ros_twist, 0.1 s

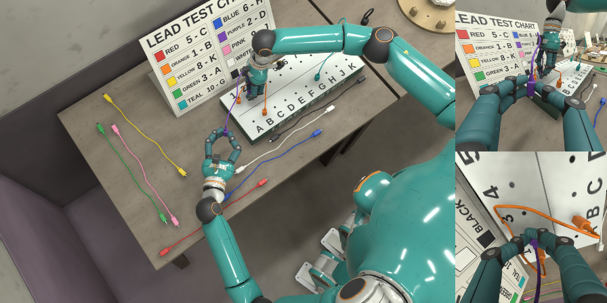R 617 -117 75, 2 17 -99, -85 53 7, 0, tips 0 -8 144, 12 -2 143, -12 14 148. L 566 69 144, 48 -86 -16, -87 -49 0, 9, tips 0 13 144, 12 -12 147, -12 -13 146. Base. Camera 267 413 1351, 21 -24 -95, -77 -63 0

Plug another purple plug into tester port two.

right_twist: {linear: {x: 0.000, y: 0.000, z: 0.000}, angular: {x: 0.00, y: 0.00, z: 0.00}}
right_gripper: {position: 0.000}
right_thumb: {thumb_x: 0.000, thumb_y: -0.011, thumb_z: 0.000}
right_index: {index_x: 0.000, index_y: 0.010, index_z: 0.000}
right_middle: {middle_x: 0.000, middle_y: 0.020, middle_z: 0.000}
left_twist: {linear: {x: 0.000, y: 0.000, z: 0.000}, angular: {x: 0.00, y: 0.00, z: 0.00}}
left_gripper: {position: 0.000}
left_thumb: {thumb_x: 0.000, thumb_y: 0.000, thumb_z: 0.000}
left_index: {index_x: 0.000, index_y: 0.000, index_z: 0.000}
left_middle: {middle_x: 0.000, middle_y: 0.000, middle_z: 0.000}
cmd_vel: {linear: {x: 0.000, y: 0.000}, angular: {z: 0.00}}
